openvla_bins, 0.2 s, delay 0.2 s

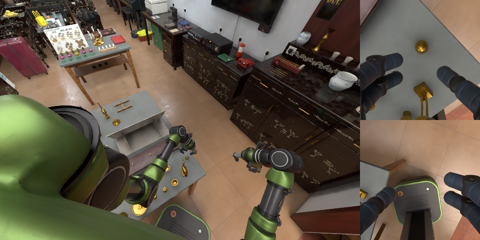R 315 213 685, 10 48 87, 84 43 -34, 53, tips 0 -36 145, 12 35 146, -12 34 146. L 51 223 968, -1 60 80, 94 28 -20, 38, tips 0 28 146, 12 -27 147, -12 -27 147. Base. Head 28 53. Camera 1820, 0 -60 -80

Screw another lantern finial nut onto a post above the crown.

128 128 128 128 128 128 108 128 128 128 128 128 128 128 128 128 128 135 136 128 128 127 76 128 128 128 128 128 128 128 128 128 128 128 128 128 128
